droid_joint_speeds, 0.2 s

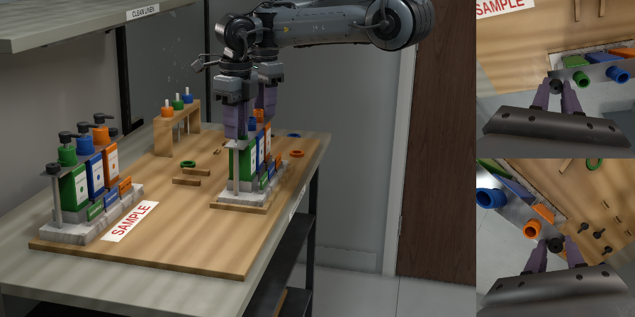R joints 2 5 -26 87 -55 -83 -152, 343 -67 173, 0 0 -100, 79 -61 0, 37. L joints -8 1 -24 96 61 -87 123, 339 169 188, 0 0 -100, -33 -94 0, 25. Torso joints 786. Base. Camera -42 1366 580, 28 -90 -34, -95 -30 0

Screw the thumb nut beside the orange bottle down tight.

[0.00, 0.00, 0.00, 0.00, 0.00, 0.00, 0.00, 0.61, -0.02, -0.11, 0.12, -0.07, -0.07, 0.11, -0.06, 0.99, 0.000, 0.000, 0.000, 0.00]
